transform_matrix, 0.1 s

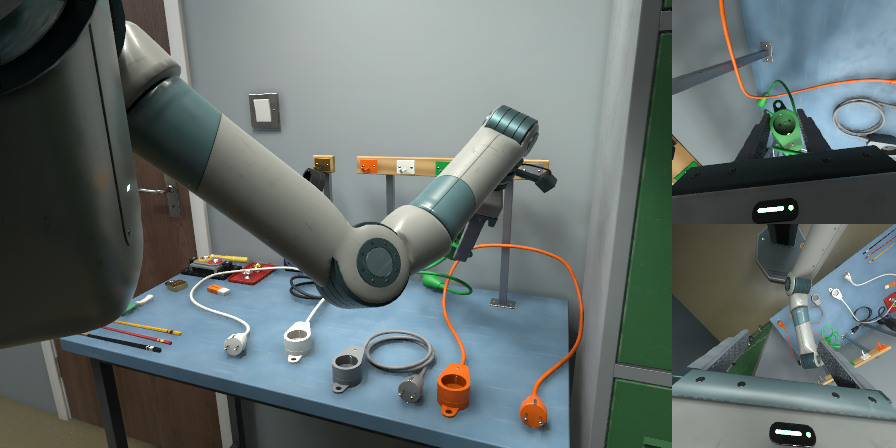R 513 101 637, 0 0 -100, 0 100 0, 128. L 685 368 179, 6 51 -86, -54 -70 -46, 49. Camera 149 -390 494, 33 90 -28, 93 -36 -5
right matrix: -1.000 0.000 -0.003 0.513 0.000 1.000 -0.002 0.101 0.003 -0.002 -1.000 0.637; gripper: 0.128
left matrix: 0.838 -0.543 0.055 0.685 -0.490 -0.705 0.513 0.368 -0.240 -0.457 -0.857 0.179; gripper: 0.049

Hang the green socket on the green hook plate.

right matrix: -1.000 0.000 -0.001 0.513 0.000 1.000 -0.002 0.101 0.001 -0.002 -1.000 0.637
left matrix: 0.936 -0.341 0.094 0.679 -0.311 -0.669 0.675 0.387 -0.167 -0.660 -0.732 0.201; gripper: 0.038
